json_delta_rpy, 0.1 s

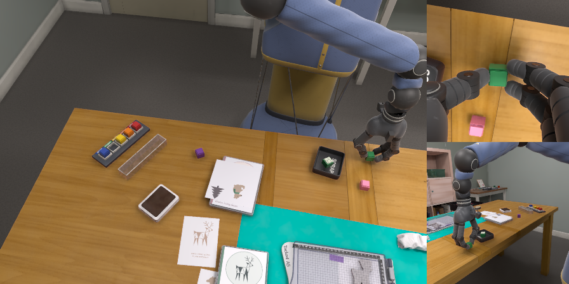R 546 275 39, 0 -1 -100, -24 97 -1, 19, tips 0 -21 176, 15 20 178, -15 20 178. Camera 1414 15 1035, -59 -19 -78, -31 95 1

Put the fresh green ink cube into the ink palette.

{"arm": {"position": {"x": 1.7, "y": -6.5, "z": 19.0}, "rotation": {"roll": 0.0, "pitch": 0.0, "yaw": -0.5}, "grip": 0.03}}
